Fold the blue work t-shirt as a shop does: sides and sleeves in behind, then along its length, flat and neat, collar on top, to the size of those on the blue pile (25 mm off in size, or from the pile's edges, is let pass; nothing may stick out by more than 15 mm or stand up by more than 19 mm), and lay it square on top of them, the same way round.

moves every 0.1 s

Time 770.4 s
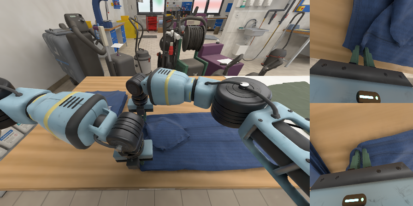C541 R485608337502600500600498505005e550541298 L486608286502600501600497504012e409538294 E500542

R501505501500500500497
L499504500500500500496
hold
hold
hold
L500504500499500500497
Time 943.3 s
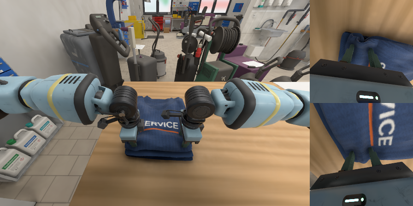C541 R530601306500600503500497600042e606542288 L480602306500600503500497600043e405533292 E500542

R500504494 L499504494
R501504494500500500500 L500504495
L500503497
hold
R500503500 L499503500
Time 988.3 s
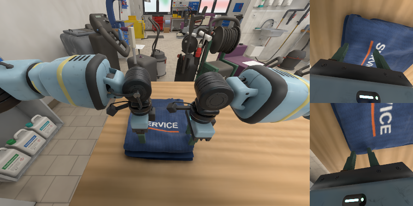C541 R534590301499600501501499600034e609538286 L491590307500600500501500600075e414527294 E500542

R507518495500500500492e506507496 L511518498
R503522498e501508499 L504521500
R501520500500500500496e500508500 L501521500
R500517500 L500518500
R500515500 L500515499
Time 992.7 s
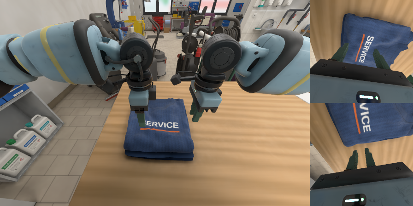C541 R536573314500600500501500600022e607529286 L491572314500600500501500600075e416519293 E500542

R500500523 L500501522
R500500527 L500501526
R501500529 L500500529500499500500
R501500530 L500499530
R501499530 L500500530500500500500
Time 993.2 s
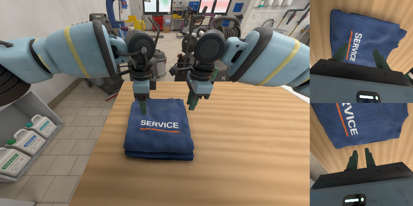C541 R536572328500600499501501600022e602530289 L491572328500600499500501600075e422521294 E500542

R500499528e488497505 L500500528
R500499524501500500500 L500500524
R500499520 L501499519
R500501511 L500500510
R500500504 L500500503
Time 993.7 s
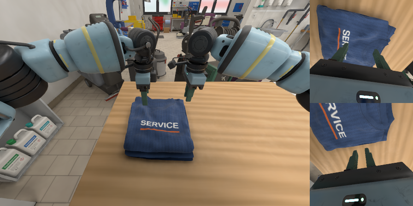C541 R536573340500600499501501600022e596530292 L491573340500600499500501600075e428523296 E500542

hold
hold
R495503501 L495503496500500500492
R489507503 L490505491
R484510503 L487508488
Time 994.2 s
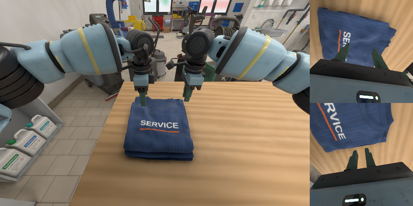C541 R534574340500600500501500600022e594531293 L489574338500600499500501600067e424524295 E500542

R483511504 L485510487500500500492
R483514504 L485513486
R483516504 L485515486501500500492
R483518504 L485517487
R484519504 L485518487500500500492
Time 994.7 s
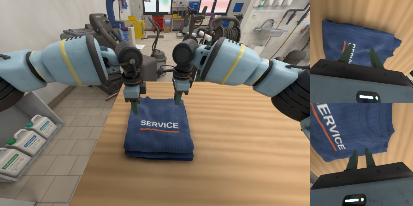C541 R525582342500600500501500600022e586534296 L481581331500600501501499600051e413527293 E500542

R486521504e489507504 L487520488e483505496
R488521503 L488521489500500500492
R490521503 L490521491
R492521502 L492522493500500500492
R495522501 L495523496
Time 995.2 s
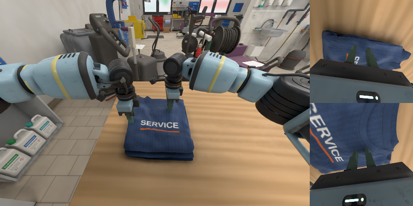C541 R518593344500600500501500600022e580539298 L475592325500600501501499600026e405531291 E500542

R499521501 L498522499500500501496
R500517501 L500518500
R501514500 L500515500
R500508500 L500509500
R500504500 L500504500
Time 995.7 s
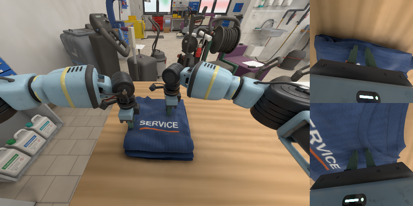C541 R518601344500600500501500600022e580544298 L474601325500600501501499600022e405535292 E500542

hold
hold
hold
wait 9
R500489497 L500492499
R500476494e505485498 L500482499499500500500
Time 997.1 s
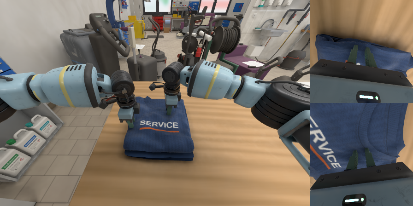C541 R518598343500600500501500600022e580543298 L474599324500600500501500600022e405534292 E500542

R501472490e507484498 L500476497
R501477486e509486497 L500476495
R500487479500500501500 L500483492
R500495471 L500491488
R501501461 L501497478
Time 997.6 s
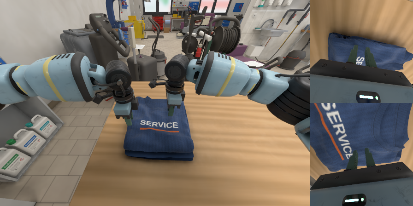C541 R518590332499600501501499600022e586538296 L474590320500600500501500600022e404530290 E500542

R500500454 L501498469500500499500e489496494
R500500451 L501499465e490495494
R500500451 L500501466e492496495
R500501456 L500508474e497501498
R500504463e507498497 L501516483
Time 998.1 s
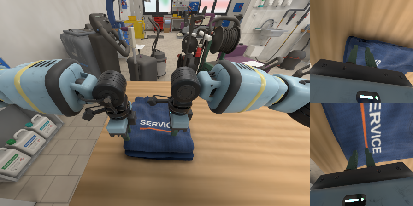C541 R518590307499600501501499600022e595537293 L475592303500600500500500600022e399528288 E500542

R500515475 L500521492
R500526487 L500523498
R500529495 L500521500
R499525499 L500518500
R500515499 L500510500
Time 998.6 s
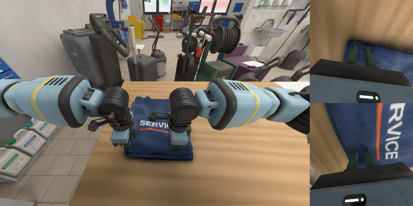C541 R518602302499600501501499600022e596543293 L475602302500600500500500600022e399534289 E500542

L500505500
hold
hold
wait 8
R500495501 L500494500
R500486501499500499500 L500485500
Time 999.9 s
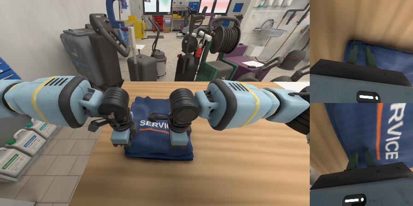C541 R518601302499600501501499600022e596543293 L475601302501600500500500600022e399533289 E500542

R501481500 L500480501
R501479500 L500478500500500501500
R501481500e500486499 L502480500
R503484500 L503485500
R508491500499500499500 L509491499e507491502
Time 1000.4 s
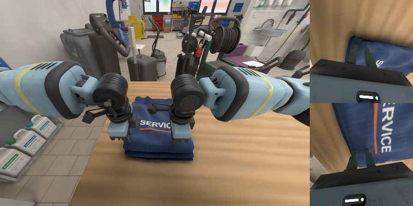C541 R519591301500600500501500600022e596537293 L475591302500600500500500600022e400528288 E500542

R513497499 L515497498
R516501498 L517501498
R516504498 L516505498
R510513498 L511513499
R504521499 L504521500
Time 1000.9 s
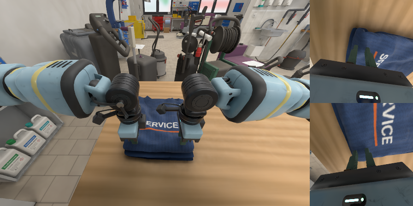C541 R526592301501600499501501600022e602538290 L483592301499600500500500600022e407528291 E500542

R500522500 L500522500
R500519500 L500519499
R500515500 L500516500
R500513500 L500514500
R500509500 L499509500
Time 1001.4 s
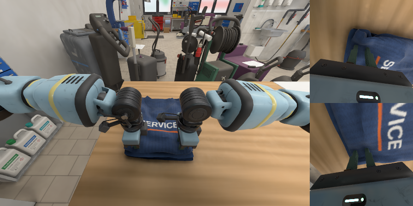C541 R526601301501600499501501600022e603543290 L483601301500600500500500600022e408533293 E500542

hold
hold
hold
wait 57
R501496501500500500500e502494499 L499495501
R501486501 L499485501
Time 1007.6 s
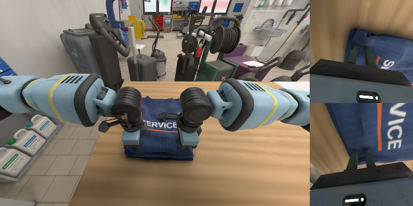C541 R526600301500600500501500600022e603543290 L483600301500600500500500600022e407533293 E500542

R501478501 L500477501499500500500
R501473501500500501500 L501472502
R502469504 L502469505e501482497
R505469508 L503469508e505483498
R506470515 L504470515e507485499
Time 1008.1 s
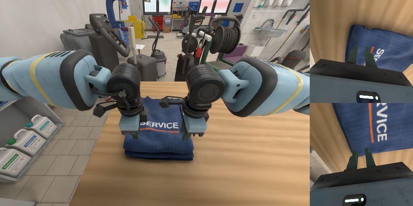C541 R528585303500600500501500600022e604535289 L484585304500600500500500600022e408525291 E500542

R508472521 L505472520
R510474525 L507474524
R510478526 L508477526
R510482525 L507481525
R508486522 L506486522
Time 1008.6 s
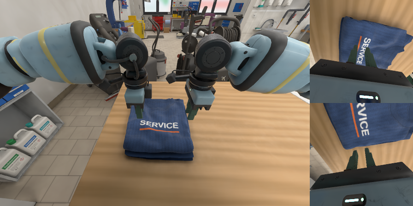C541 R533572317499600499501501600022e604530288 L488572317500600499500501600022e414520292 E500542

R505492513 L503493513
L501498504500500500500
R500500500
hold
R500500502 L500500501
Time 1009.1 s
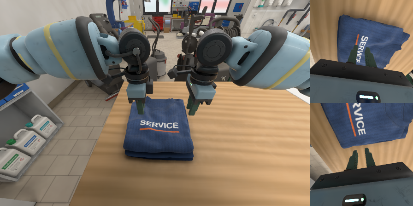C541 R534571319500600499501501600022e604530288 L488571319500600499501501600022e416520293 E500542

R500500508e497497501 L500500508
R500500515e493496503 L500500515
R500499520501500499500 L500500520
R500498524 L500499523
R500498525 L500499524
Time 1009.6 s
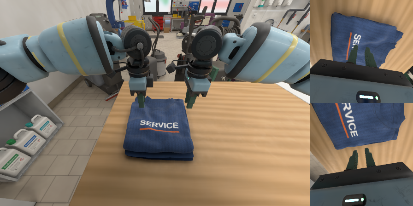C541 R534570328500600500500500600022e600529290 L489570329500600499501501600022e419521294 E500542

R500499525 L500499524
R500499522 L500500522
R500499518501500500500 L500500518
R500499510 L500500510501500500500
R500500503
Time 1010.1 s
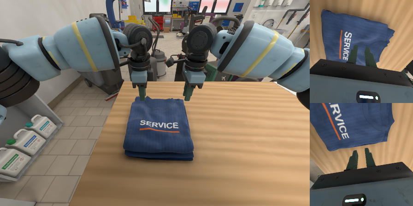C541 R534570337500600500501500600022e595529292 L489570338500600500501500600022e424522295 E500542

hold
hold
R499500493500500500527 L499500493500500500526
R498501485 L497500485
R497502479e509498496 L496501480e487495496
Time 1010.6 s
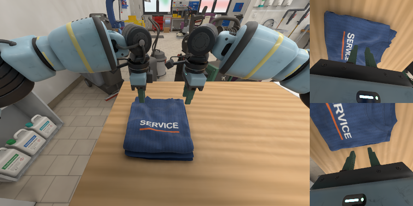C541 R533570333500600501500499600045e597529291 L488570333500600500501500600022e422522294 E500542

R497503477 L496502478
R497504475 L496504476
R497505475 L495505475
R496507474 L495507475
R496509473 L495509474
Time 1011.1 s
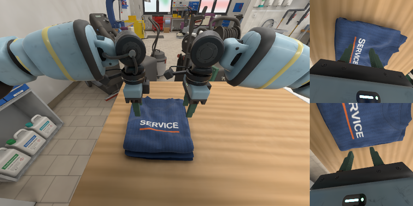C541 R531573319501600501501499600049e601529289 L485573320500600500501500600048e414521292 E500542

R497511473 L496511474
R497512473e506502497 L496512474500500500500
R497513474499500500500e507502497 L495513475
R497514475e505503498 L495514476
R497515476 L496515477
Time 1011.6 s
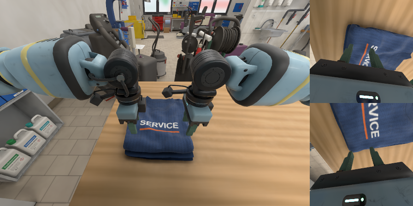C541 R530580305501600501501499600049e605531288 L483580306500600500501500600048e408523290 E500542

R497516477 L497516478
R497517478 L497516480e494502498
R498518479 L497517481
R498519484 L498519485
R498520489 L498521489
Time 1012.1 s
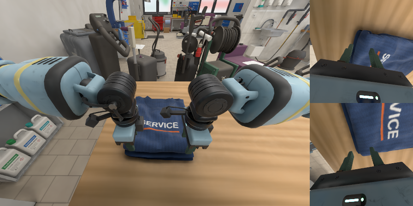C541 R528589295500600501501499600049e606536288 L481589296500600500501500600048e405525290 E500542

R499521494 L499521495
R500520498 L500520499
R500519500 L500518500
R501516500 L500516500
R500509500 L500509500
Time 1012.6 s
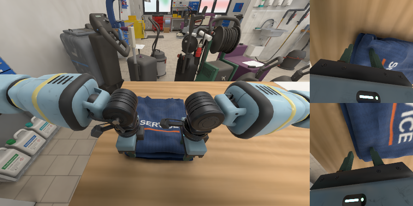C541 R528599294501600501501499600049e606542288 L481599295500600500501500600048e405531291 E500542

L500504500
R500501500 L500501500
hold
hold
R500501501499500500497 L500500501500500500497
hold
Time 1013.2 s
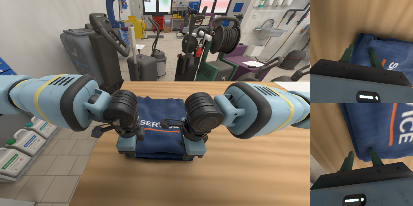C541 R528599294500600500501500600046e606542288 L481599295500600500501500600045e405531291 E500542

R500501502500500500497 L500501502500500500497
L500501502
R500501501500500500497 L500501501500500500497
R500500501 L500500501
R500500502500500500497 L500500501500500500497
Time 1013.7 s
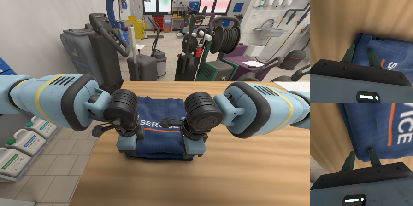C541 R528599295500600500500500600037e606542288 L481599296500600500501500600037e405531291 E500542

L500501502
R500501501500500500497 L500501502500500500497
R500501502
R500501502499500500497e500497500 L500500501500500500497
hold
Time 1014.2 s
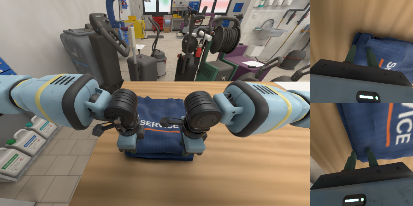C541 R528599296500600500500500600031e605542288 L481599297500600501501499600032e405532291 E500542

R500501501500500500497 L500501502499500500497
R500501502
R500500502500500500497 L500500502500500500497
hold
R500501501500500500497 L500501501500500500497
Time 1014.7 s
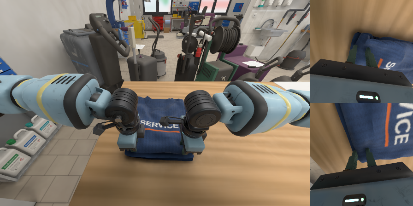C541 R528599296500600500500500600023e605542288 L481599298500600500501500600023e405532291 E500542

L500501501
R500501501500500500497 L500501502500500500497
R500500502
R501500502500500500497 L500500501500500500497
L500500501
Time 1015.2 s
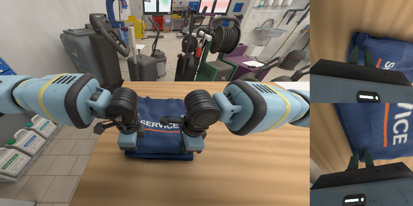C541 R528599297500600500500500600018e605542288 L481599299500600500501500600017e405532291 E500542

R500501501500500500497 L500501502500500500497
R500501502
R500501502500500500497 L500501501499500500497
R500501502 L500500501
R500501502500500500497 L500500502500500500497
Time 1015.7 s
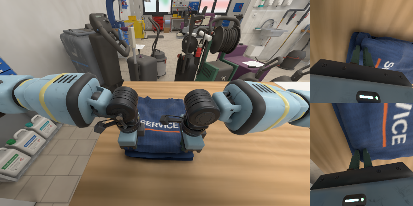C541 R528599298500600501500499600009e605542288 L481599299500600500501500600007e405532291 E500542

hold
R500501501499500500497 L499501502500500500497
R500501502
R500501502500500500500 L500501502
hold
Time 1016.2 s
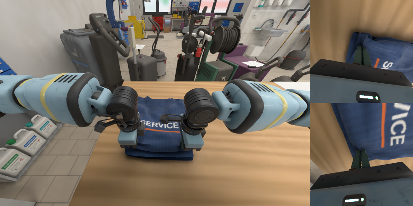C541 R528600298500600500500500600004e605542288 L481599300500600500501500600003e405532291 E500542

R500501501 L500501502
R500501502
hold
L500500501
hold
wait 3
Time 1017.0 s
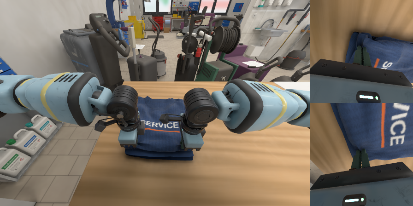C541 R528600299500600500500500600004e605542289 L481599300500600500501500600003e405532291 E500542

R500500501500500500497 L500501500500500500497
hold
hold
R500501500 L500501501500500500504
hold
R500501500500500500504
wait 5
R501499500 L500499500
